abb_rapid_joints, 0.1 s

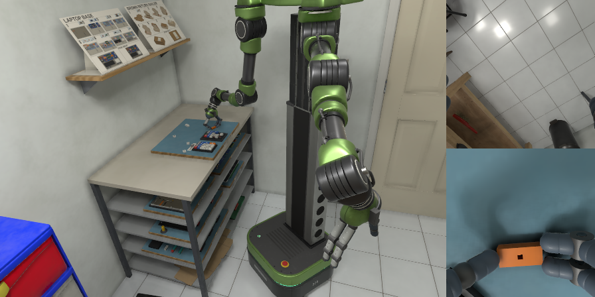R joints 88 6 77 40 -89 80, 163 -622 23, 0 0 -100, -99 -15 0, 34, tips 0 -26 129, 12 24 130, -12 25 131. L joints 50 78 4 -31 -107 -52, 468 760 335, 0 0 -100, -100 0 0, 126, tips 0 75 145, 12 -74 147, -12 -74 147. Torso joints 810. Base. Camera 931 1069 906, -38 -78 -49, -87 48 -10
T_ROB_R: MoveAbsJ [88.4,6.0,77.3,39.7,-89.2,80.3], vmax, fine, tool0;
T_ROB_R: g_MoveTo 33.6;
T_ROB_R: Set_thumb [0.0,-26.2,129.2];
T_ROB_R: Set_index [11.5,24.2,130.4];
T_ROB_R: Set_middle [-11.5,24.7,130.6];
T_ROB_L: MoveAbsJ [49.7,77.6,3.7,-30.9,-107.4,-52.1], vmax, fine, tool0;
T_ROB_L: g_MoveTo 126.1;
T_ROB_L: Set_thumb [0.0,75.2,145.4];
T_ROB_L: Set_index [11.5,-74.1,146.5];
T_ROB_L: Set_middle [-11.5,-74.1,146.5];
Set_torso [809.9];
Set_base [0.0,0.0,0.0];

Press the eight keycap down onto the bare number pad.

T_ROB_R: MoveAbsJ [88.3,5.8,78.8,39.7,-90.1,81.2], vmax, fine, tool0;
T_ROB_R: g_MoveTo 17.9;
T_ROB_R: Set_thumb [0.0,-22.2,128.2];
T_ROB_R: Set_index [11.5,21.2,129.4];
T_ROB_R: Set_middle [-11.5,21.7,129.6];
T_ROB_L: MoveAbsJ [49.7,77.5,3.8,-30.9,-107.4,-52.2], vmax, fine, tool0;
